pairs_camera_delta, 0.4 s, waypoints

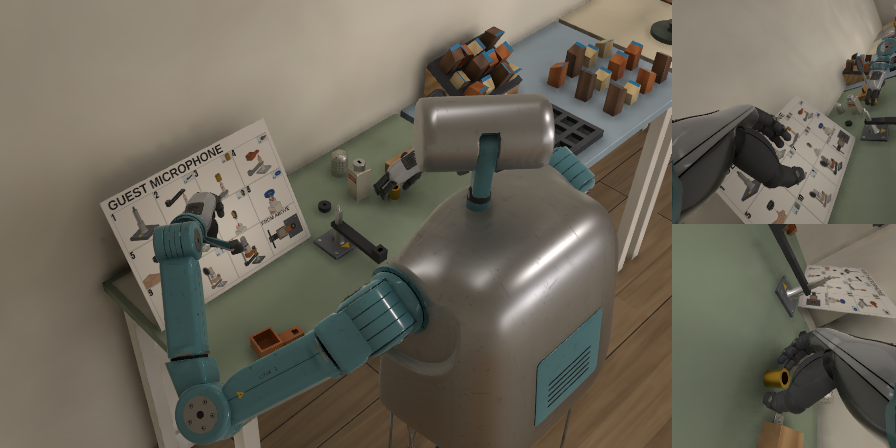R 145 -84 2087, -19 44 88, -88 32 -35, 47, tips 15 16 124, 23 79 125, 6 78 125. L -228 7 1623, 14 37 92, 10 92 -39, 43, tips 15 -17 124, 24 -76 125, 6 -75 125. Base. Camera 1379, 0 -73 -68

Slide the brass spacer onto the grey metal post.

R: position x=+0 y=+0 z=+0 rotation rx=+0.0 ry=+0.0 rz=+0.0 grip=-24 thumb thumb_x=+0 thumb_y=+13 thumb_z=+0 index index_x=+0 index_y=-13 index_z=+0 middle middle_x=+0 middle_y=-12 middle_z=+0 | L: grip=+1 thumb thumb_x=+0 thumb_y=+0 thumb_z=+0 index index_x=+0 index_y=+0 index_z=+0 middle middle_x=+0 middle_y=+0 middle_z=+0
